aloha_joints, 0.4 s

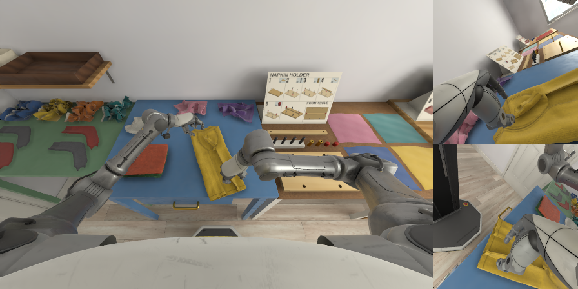R joints 39 44 -66 142 54 -81 -6, 363 -77 870, 8 -25 -97, -17 95 -26, 24, tips 14 23 134, 17 79 136, 7 47 80, -11 43 71. L joints 25 33 -27 106 66 -54 -21, 629 101 874, 12 -36 -93, -49 79 -37, 24, tips 14 -23 134, 16 -78 135, 7 -47 80, -11 -43 71. Torso joints 760. Base. Head 0 54. Camera 128 1 1449, 58 0 -81, 0 -100 0
[0.434, 0.573, -0.477, 1.844, 1.157, -0.941, -0.362, 0.23, 0.014, -0.023, 0.134, 0.016, -0.078, 0.135, 0.007, -0.047, 0.080, -0.011, -0.043, 0.071, 0.674, 0.771, -1.154, 2.478, 0.948, -1.415, -0.108, 0.23, 0.014, 0.023, 0.134, 0.017, 0.079, 0.136, 0.007, 0.047, 0.080, -0.011, 0.043, 0.071, 0.760, 0.000, 0.000, 0.000, 0.001, 0.943]

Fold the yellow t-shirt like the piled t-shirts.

[0.431, 0.577, -0.492, 1.828, 1.164, -0.919, -0.378, 0.23, 0.014, -0.022, 0.134, 0.016, -0.078, 0.135, 0.006, -0.047, 0.079, -0.011, -0.043, 0.071, 0.658, 0.765, -1.162, 2.462, 0.929, -1.408, -0.123, 0.23, 0.014, 0.022, 0.134, 0.017, 0.079, 0.136, 0.007, 0.047, 0.079, -0.011, 0.043, 0.071, 0.768, 0.000, 0.000, 0.000, 0.000, 0.943]
